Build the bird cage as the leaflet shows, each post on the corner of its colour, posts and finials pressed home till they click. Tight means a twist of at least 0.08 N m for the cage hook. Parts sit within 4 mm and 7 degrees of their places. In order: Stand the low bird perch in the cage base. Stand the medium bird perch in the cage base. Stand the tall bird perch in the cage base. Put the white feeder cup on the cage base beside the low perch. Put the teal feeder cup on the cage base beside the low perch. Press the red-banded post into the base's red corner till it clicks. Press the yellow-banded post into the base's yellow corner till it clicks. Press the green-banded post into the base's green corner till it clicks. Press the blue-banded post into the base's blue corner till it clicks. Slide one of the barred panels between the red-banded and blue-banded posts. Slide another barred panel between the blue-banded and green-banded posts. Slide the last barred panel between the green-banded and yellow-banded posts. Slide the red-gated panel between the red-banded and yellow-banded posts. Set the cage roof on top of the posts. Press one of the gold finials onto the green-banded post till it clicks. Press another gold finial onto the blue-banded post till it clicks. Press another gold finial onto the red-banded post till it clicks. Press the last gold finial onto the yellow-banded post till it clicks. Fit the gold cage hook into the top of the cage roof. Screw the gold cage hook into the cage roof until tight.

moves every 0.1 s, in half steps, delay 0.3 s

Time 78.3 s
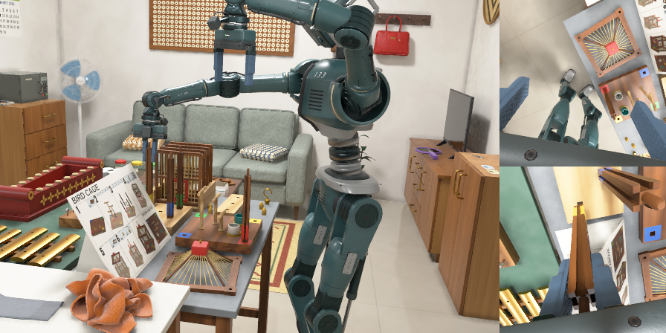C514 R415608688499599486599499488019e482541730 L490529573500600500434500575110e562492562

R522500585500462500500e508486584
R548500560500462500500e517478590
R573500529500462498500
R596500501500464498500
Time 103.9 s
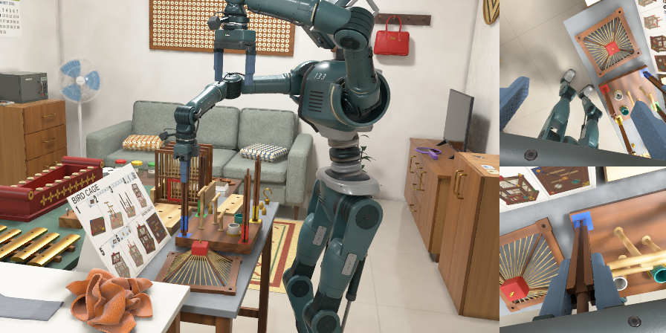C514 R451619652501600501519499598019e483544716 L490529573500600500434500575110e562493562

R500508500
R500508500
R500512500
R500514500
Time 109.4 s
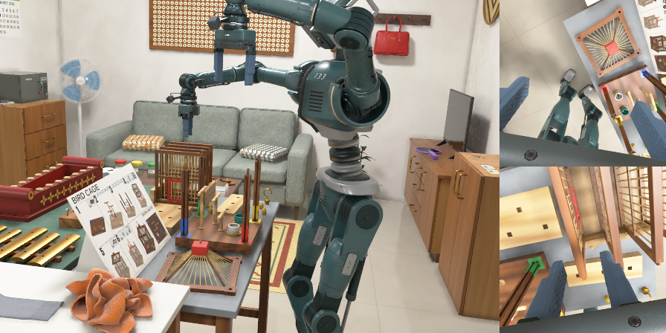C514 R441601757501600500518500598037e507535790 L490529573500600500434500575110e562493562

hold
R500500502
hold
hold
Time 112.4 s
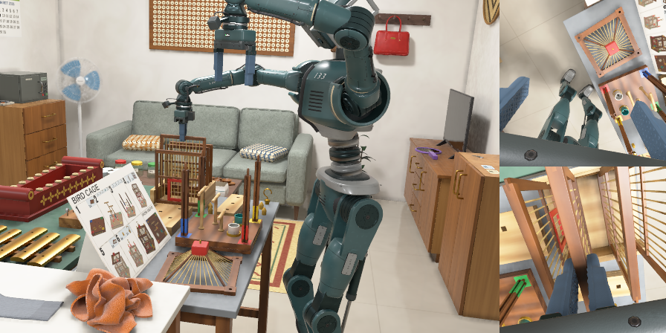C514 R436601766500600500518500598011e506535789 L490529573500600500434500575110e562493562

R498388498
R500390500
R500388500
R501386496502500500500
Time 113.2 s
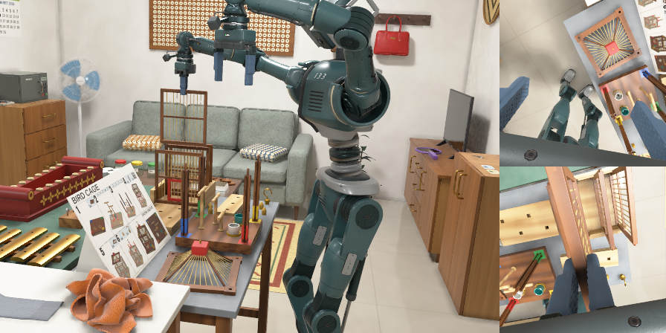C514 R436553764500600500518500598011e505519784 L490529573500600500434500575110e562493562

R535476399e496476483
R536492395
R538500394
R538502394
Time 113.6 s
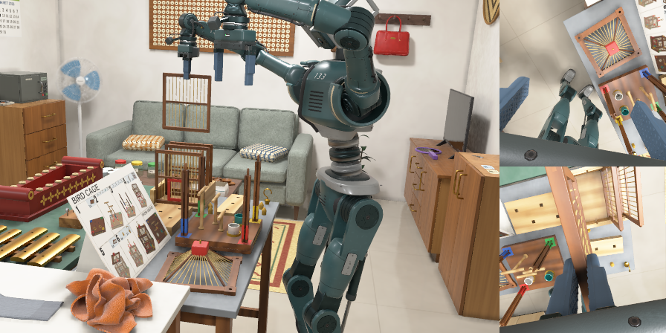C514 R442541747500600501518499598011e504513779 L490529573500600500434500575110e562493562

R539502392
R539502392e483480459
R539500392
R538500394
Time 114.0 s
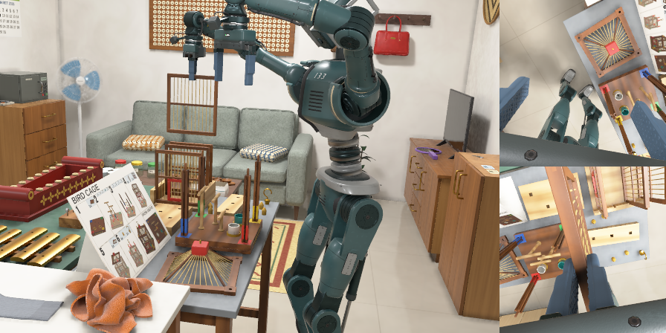C514 R450541725500600501518499598011e500511774 L490529573500600500434500575110e562493562

R538500394
R536502393
R536504395e483480431
R538506394e486480427
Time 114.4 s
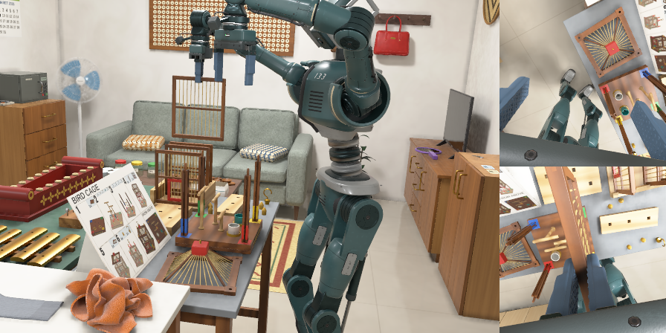C514 R459541699500600501517499598011e496506762 L490529573500600500434500575110e562493562

R538510394e487484423
R538512396e487490419
R538518396e492494416
R536520395e495496413
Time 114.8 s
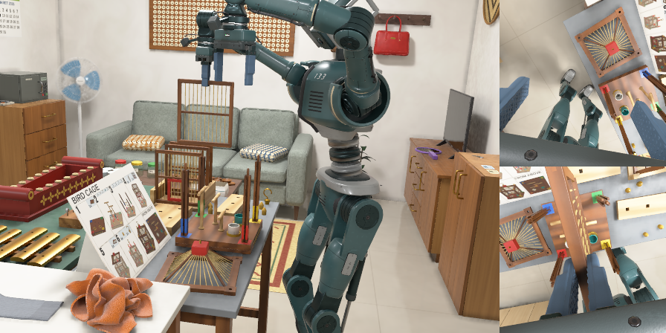C514 R465542679500600501517499598011e492503747 L490529573500600500434500575110e562493562

R534520401e498500416
R532518411e503502423
R526516432e506502438
R516510454
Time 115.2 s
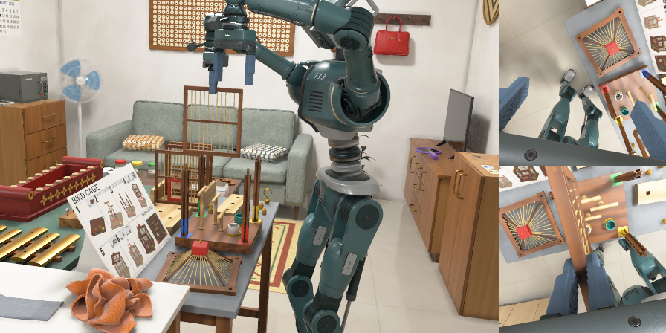C514 R473546657500600501517499599011e491502729 L490529573500600500434500575110e562493562

R507504477
hold
hold
hold
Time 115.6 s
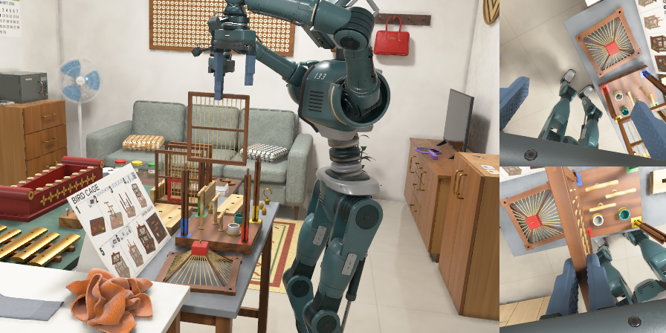C514 R477548646500600501517499599011e492502719 L490529573500600500434500575110e562493562

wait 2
R500504502
R500510502
R500512500
R500510500
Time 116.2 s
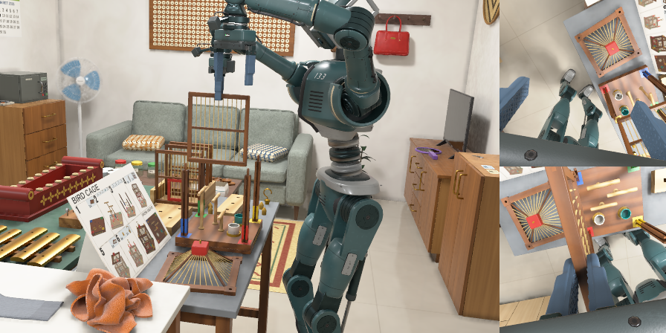C514 R477549647500600501517499599011e492502719 L490529573500600500434500575110e562493562

R500510500
R500512500
R500512500
R500510500
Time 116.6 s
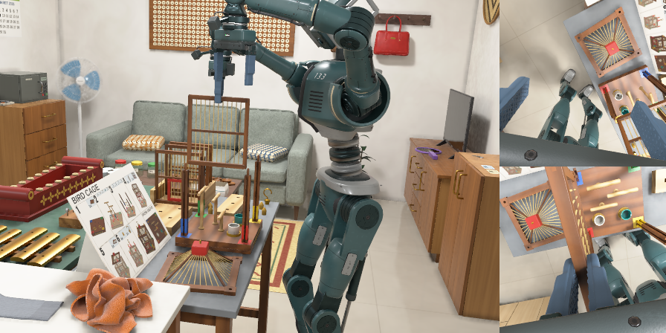C514 R477551647500600501517499599011e491503719 L490529573500600500434500575110e562493562

R500510500
R502510500
R502510500
R500510500
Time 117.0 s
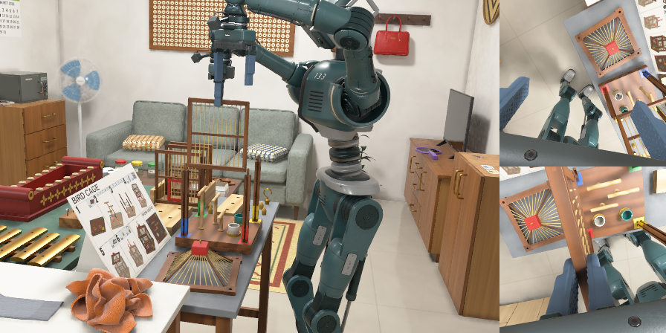C514 R477554647500600501517499599011e491504719 L490529573500600500434500575110e562493562

R500512500
R500512500
R500510500
R500510500
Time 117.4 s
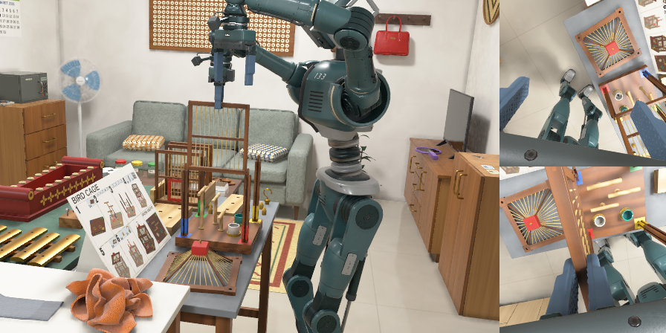C514 R477556647500600501517499599011e490505720 L490529573500600500434500575110e562493562

hold
hold
R500500500
hold
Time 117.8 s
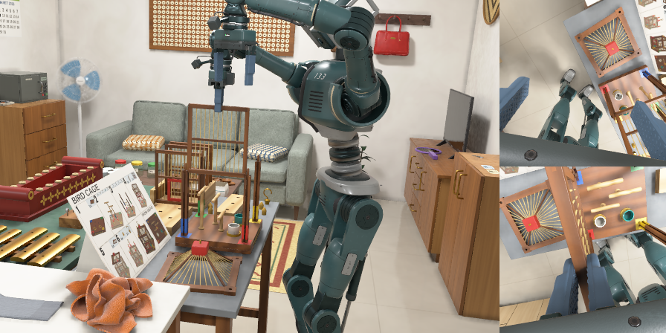C514 R477558647500600501517499599011e490506720 L490529573500600500434500575110e562493562

R500502500
R500514500
R500532500
R500550502
R500562502
R500570500500500498500
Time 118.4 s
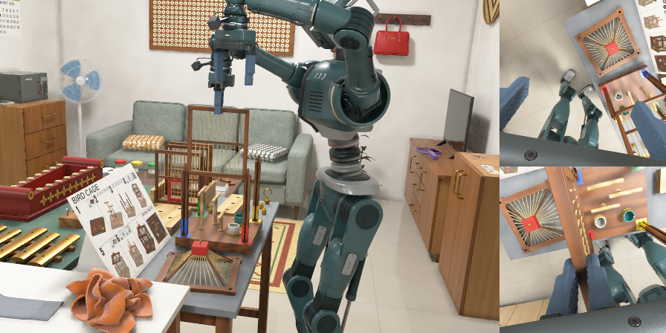C514 R477561646500600501517499599011e489508720 L490529573500600500434500575110e562493562

R500570500
R502570500
R502572500e493526496
R502572500
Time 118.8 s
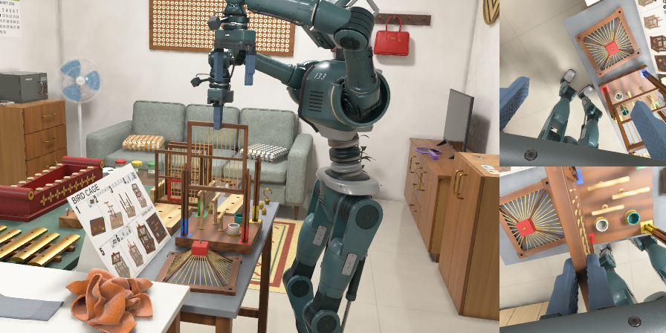C514 R477575647500600501517499598011e487514720 L490529573500600500434500575110e562493562

R502570500
R500570500
R500568500
R500568502
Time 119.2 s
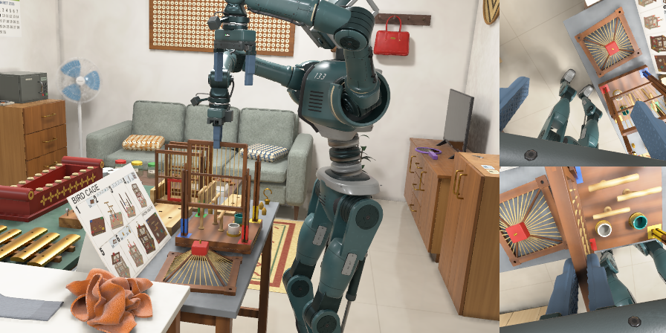C514 R477591646500600501517499598011e485521719 L490529573500600500434500575110e562493562

R502568502
R502558500
R502544500
R500530500
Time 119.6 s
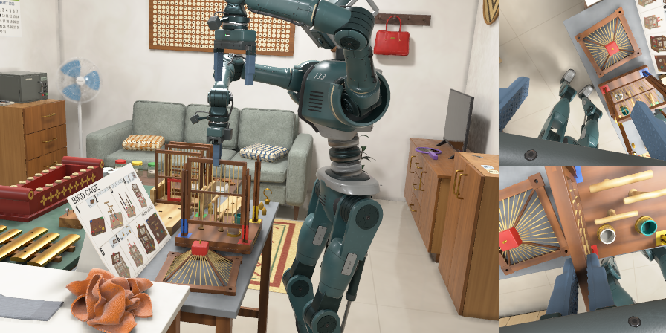C514 R477607647500600501518499598011e484529718 L490529573500600500434500575110e562493562

R500520500
R500510500
hold
hold
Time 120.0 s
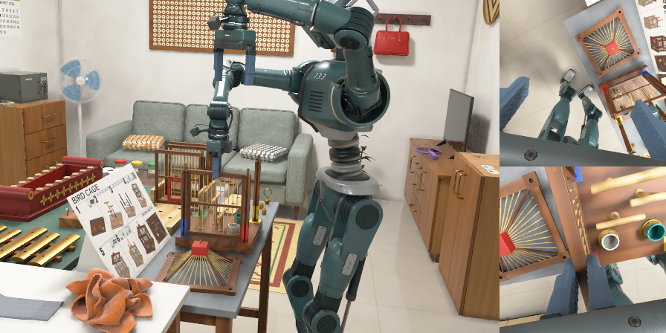C514 R477613646500600501518499598011e483533716 L490529573500600500434500575110e562493562

R502502502500502500523
hold
R500500500
hold
hold
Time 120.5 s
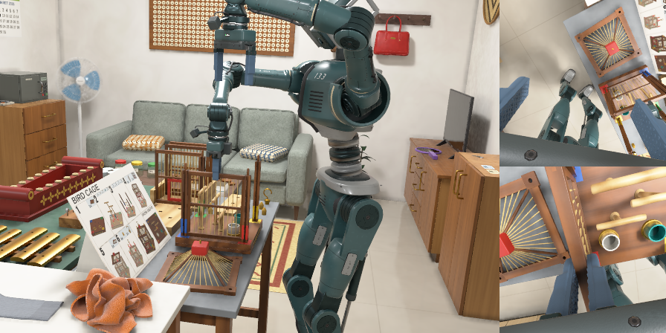C514 R477614647500600501518499598023e483533716 L490529573500600500434500575110e562493562

hold
hold
R500486500
R500466502
R494452519
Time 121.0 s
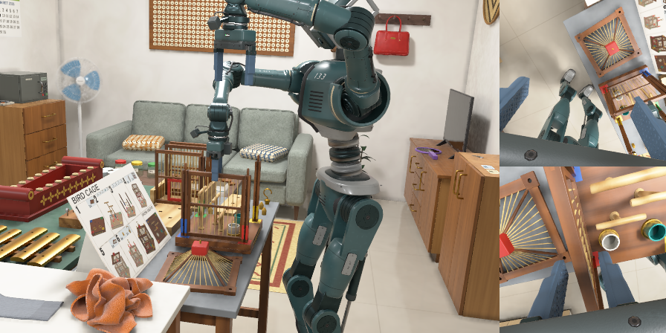C514 R477614647500600501518499598034e483533716 L490529573500600500434500575110e562493562

R488450542
R482458572e497466569
R477470593e499472586
R475478603500500498500e504480599
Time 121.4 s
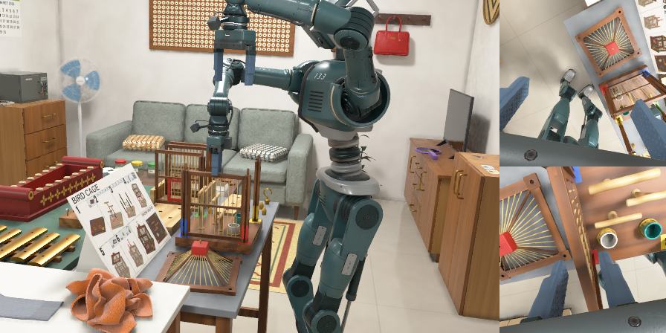C514 R476605651499600501518499598034e483528722 L490529572500600500434500575110e562493562

R474480607e510486601
R474484605e517488598
R472486606
R472492606
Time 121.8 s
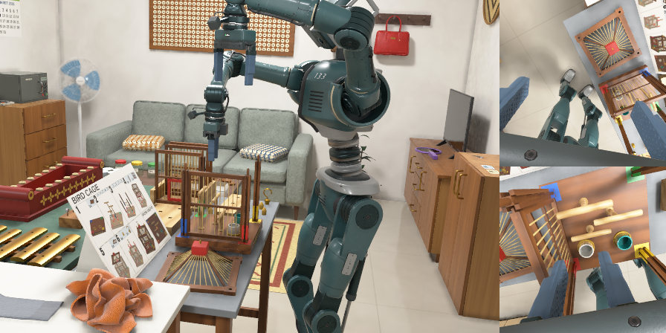C514 R471600669500600500518500598034e484523742 L490529573500600500434500575110e562493562

R472494608
R474498609
R472500604
R472500606e543506573
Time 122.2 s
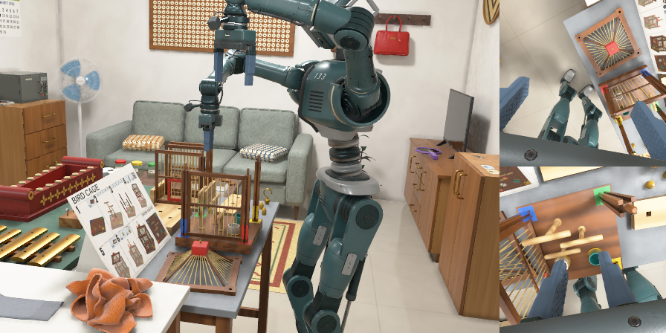C514 R466597692500600500518500598034e490523762 L490529573500600500434500575110e562493562

R472500606e543508565
R474500605500500500500e546510561
R474502607e545512555
R472502606
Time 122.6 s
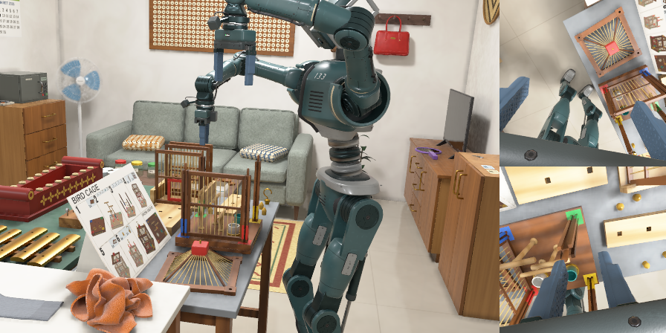C514 R460597715500600501518499598034e498525778 L490529573500600500434500575110e562493562

R472504606
R472510606
R472512606
R472516606
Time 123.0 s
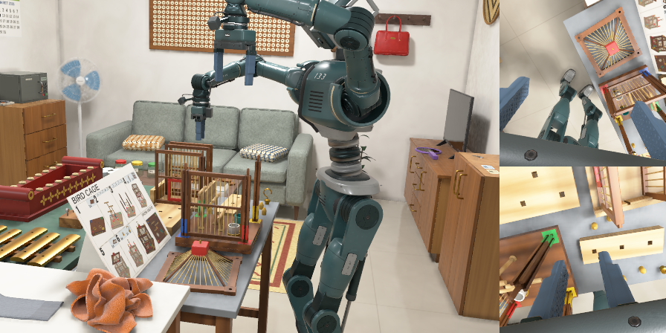C514 R454597737501600500518500598034e508528789 L490529573500600500434500575110e562493562

R474520605
R476522599e516506512
R477520591
R480514571
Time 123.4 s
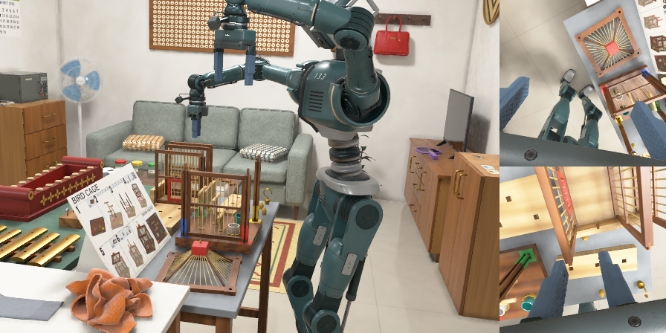C514 R449600760501600500518500598034e514532795 L490529573500600500434500575110e562493562

R487512550
R492506527
hold
R500500500
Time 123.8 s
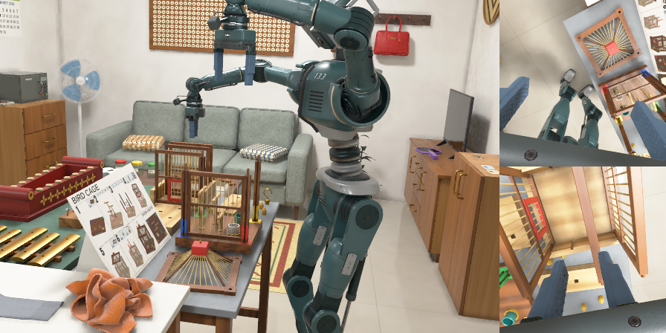C514 R445604777501600500518500598034e515533796 L490529573500600500434500575110e562493562

hold
hold
R492508500
R484518500
R477530501
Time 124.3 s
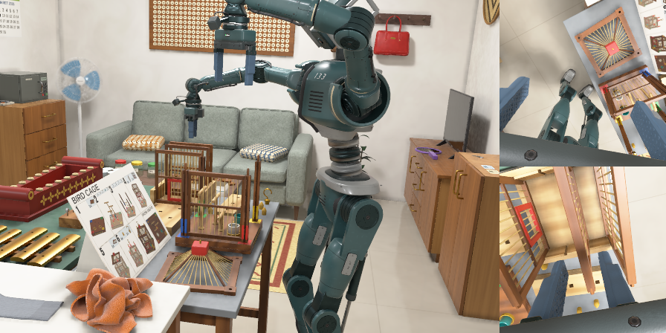C514 R444605780501600500518499598034e515534796 L490529573500600500434500575110e562493562

R477540503
R481544502
R487542501
R494534501
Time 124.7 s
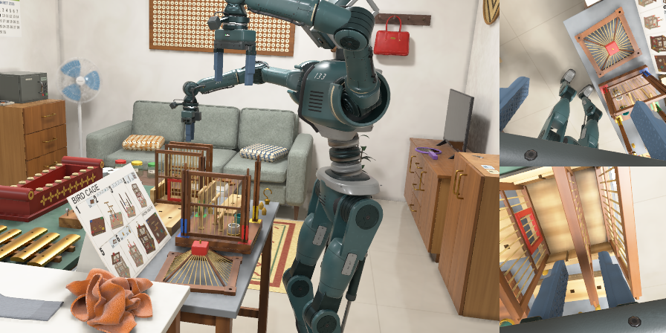C514 R440612780501600500518499598034e510535792 L490529573500600500434500575110e562493562

R498530500
R500520500
hold
hold
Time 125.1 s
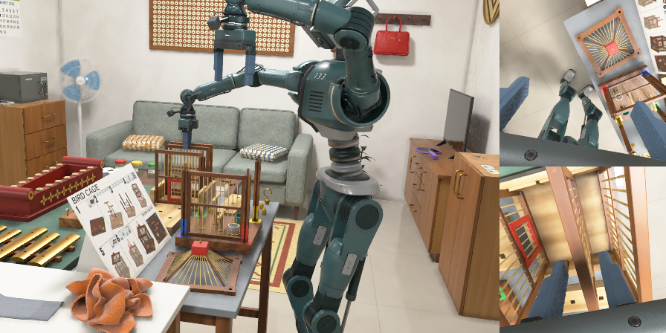C514 R439619780501600500518499598034e507538790 L490529573500600500434500575110e562493562

hold
R500500500500498500466
hold
R500500500500500500500
hold
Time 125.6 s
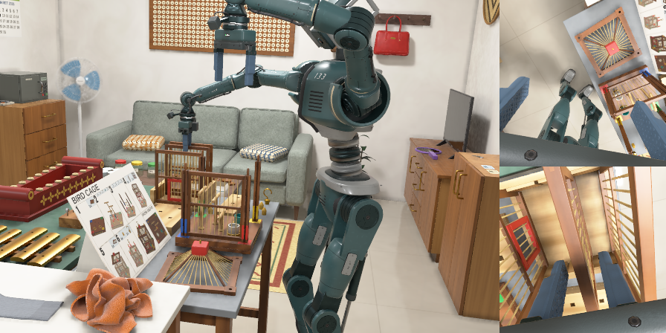C514 R439620780501600500518499598031e507538790 L490529573500600500434500575110e562493562

hold
hold
R500492500
R500476500
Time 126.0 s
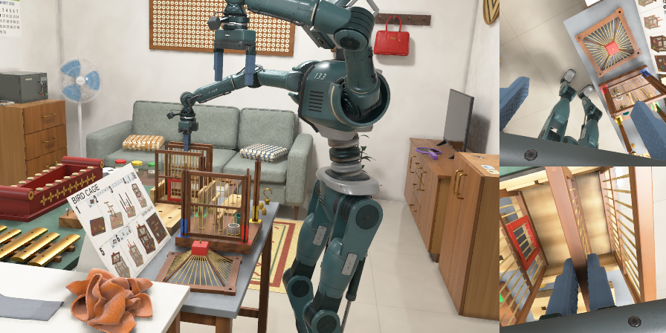C514 R439620780501600500518499598011e507538790 L490529573500600500434500575110e562493562

R500452500
R500424498e510472508
R501406494500504500500e512468509
R503396486500512500500e513464507
R504392474500522500500e511470505
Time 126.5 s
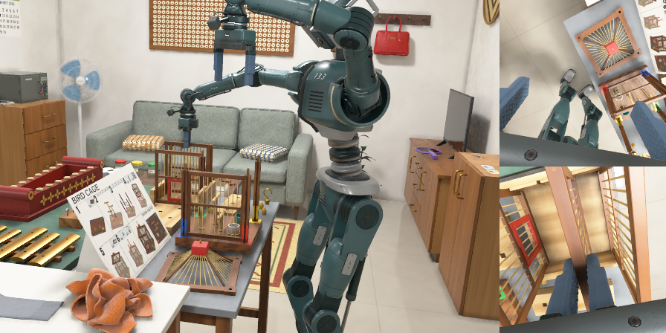C514 R439610780501600500518499598011e509535791 L490529573500600500434500575110e562493562

R505394466500528500500e504468499
R506398462500530500500
R507396461498530500500
R507394461498532500500
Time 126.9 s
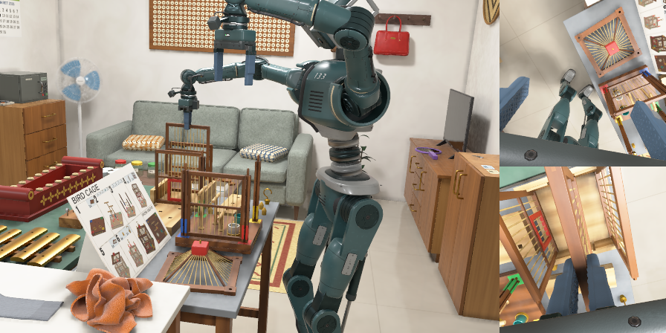C514 R440588775501600501531499595011e512528792 L490529573500600500434500575110e562493562

R506396462500532500500
R506396462500532500500
R507396461500532500500e491456475
R507398459500532500500e491448469
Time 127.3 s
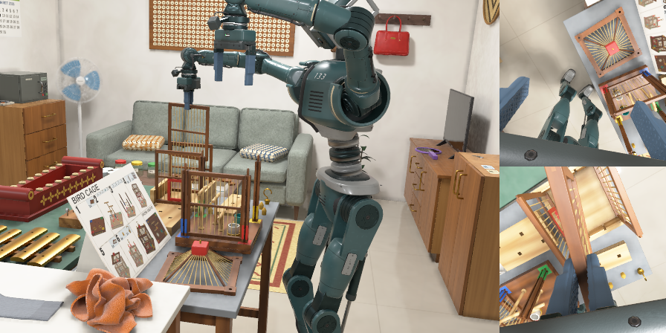C514 R441569768501600500550500587011e511521790 L490529573500600500434500575110e562493562

R508398455500532500500
R510408445500534500500
R514424427500536500500
R516442409500536500500
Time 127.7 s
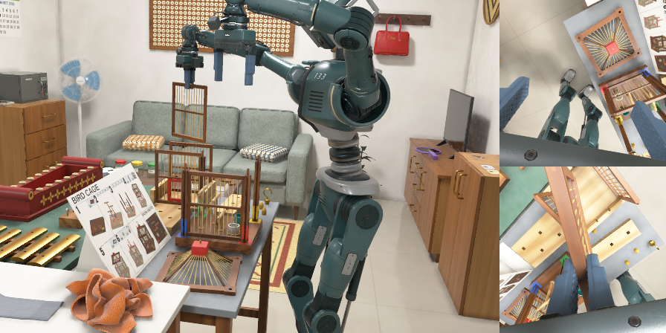C514 R442547760501600500569499572011e509511784 L490529573500600500434500575110e562493562

R518466400500534500500
R520486394500534500500
R521496390500534500500e485474456
R519500389498532500500e484474451
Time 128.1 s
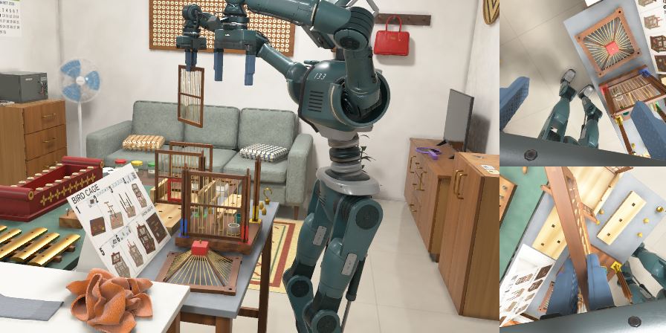C514 R445532743501600500585499553011e506503775 L490529573500600500434500575110e562493562

R518504391498532500500e485476449
R520510392498532500500
R520520394500532500500
R520530394500534500500
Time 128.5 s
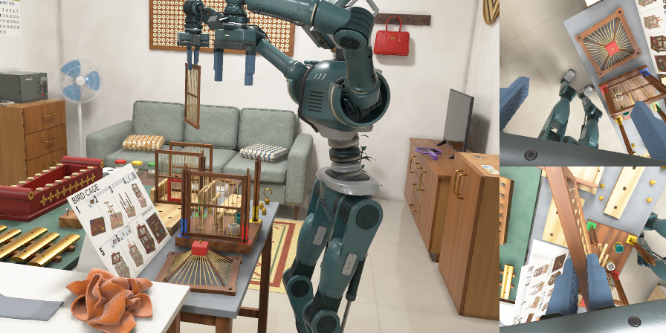C514 R450531717501600500596499528011e502498765 L490529573500600500434500575110e562493562

R519542398500534500500
R517548405500532500500
R515552415498528500500e485498447
R514548427498526500500
